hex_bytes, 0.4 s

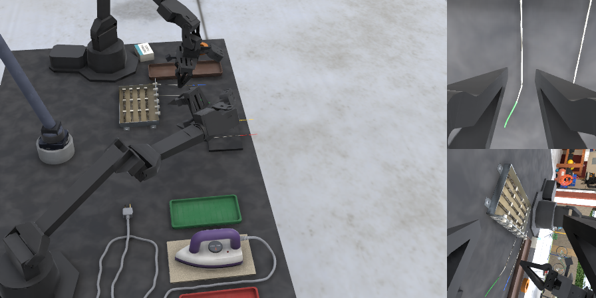R -114 999 1336, -72 39 58, -33 -92 20, 66. L -117 1052 1568, -17 99 -2, -10 0 100, 22. Camera 1122, 1 64 76, 100 -2 0

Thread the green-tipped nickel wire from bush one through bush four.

8017FD8038008008000007F58D055C8098027FEAAB
